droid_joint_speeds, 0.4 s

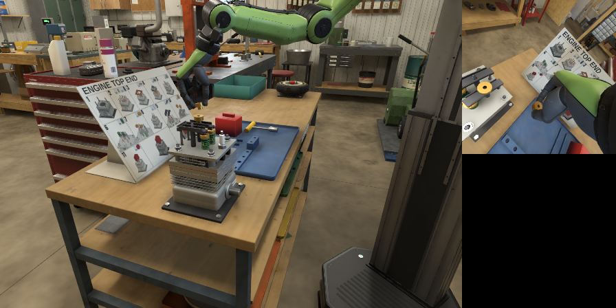R joints 39 17 59 -79 30, 632 -343 1039, -19 12 -97, 76 -61 -22, 9, tips 15 30 125, 15 63 125, 7 45 63, -10 43 56. Torso joints 923. Base. Camera 969 365 1240, -48 -77 -42, -85 53 -1

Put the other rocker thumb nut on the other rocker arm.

[0.07, -0.19, 0.23, 0.05, -0.56, 1.00, 0.003, 0.002, -0.001, 0.000, 0.000, 0.000, 0.000, 0.000, 0.000, 0.000, 0.000, 0.000, 0.000, 0.000, 0.000, 0.000]
